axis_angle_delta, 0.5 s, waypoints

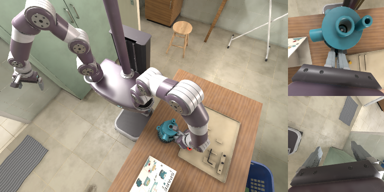R 323 -431 353, 32 -29 -90, 54 -73 42, 94. L 127 455 197, -11 -32 -94, -95 32 0, 12. Base. Camera 324 367 1004, -37 -24 -89, -50 87 -3

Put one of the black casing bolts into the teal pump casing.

right position: 0.0 0.1 0.1; rotation: -0.82 -0.57 -0.05 0.1
left position: 0.0 0.1 -0.3; rotation: 0.01 0.05 -1.00 0.5; gripper: 2.7
base: 0.0 0.0 0.0
